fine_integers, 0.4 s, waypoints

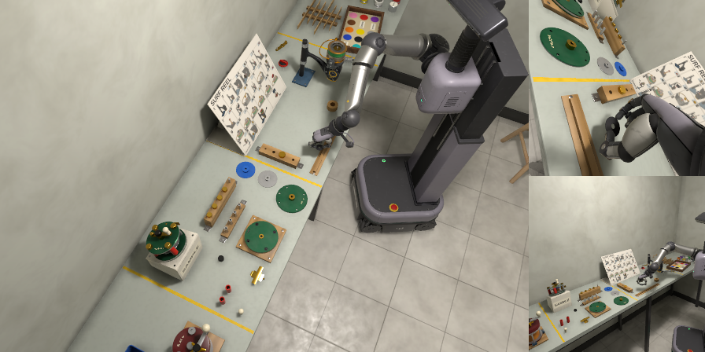R 534 146 71, 0 0 -100, 100 -2 0, 15, tips 14 20 91, 14 57 92, 6 38 53, -9 36 47. Base. Camera 797 1096 1515, -2 -50 -87, -100 4 0
53367,14645,7080,22386,21952,8,1497,1411,1987,9091,1412,5699,9226,550,3787,5261,-852,3552,4715,0,0,0

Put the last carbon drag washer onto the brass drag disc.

49861,1124,16527,20060,24195,59,0,1401,2460,8878,1530,5052,8964,552,3810,5234,-850,3575,4687,-5,5,0
